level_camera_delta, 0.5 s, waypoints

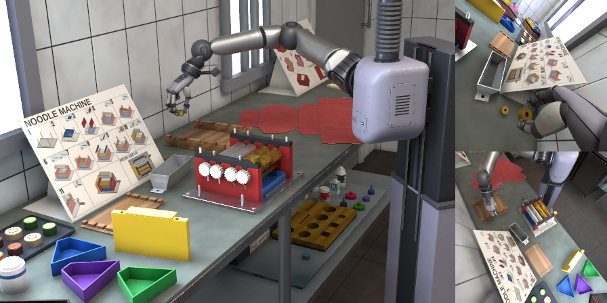R -168 552 1865, 0 100 0, -84 0 -54, 18, tips 12 23 104, 20 54 105, 6 53 106, -8 36 47. Base. Camera 714, -1 35 94, 100 3 0

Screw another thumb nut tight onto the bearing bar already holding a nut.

R534475377499427500485t502517495i499491497m499491497r500500500 B500500500
